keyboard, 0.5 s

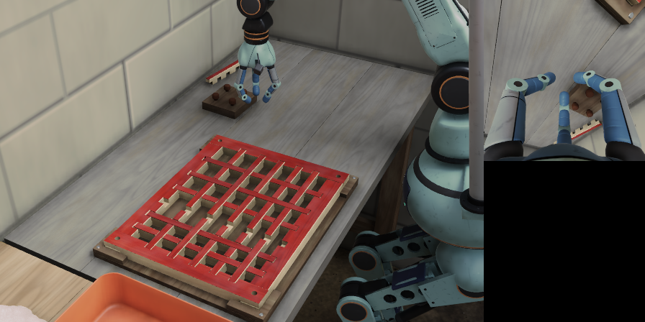R 36 807 1432, 2 100 -2, -88 2 47, 34, tips 0 -25 147, 22 13 147, -21 12 147. Base. Camera 889, 0 58 82, 100 0 0

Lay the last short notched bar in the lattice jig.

> a17 w115 e4
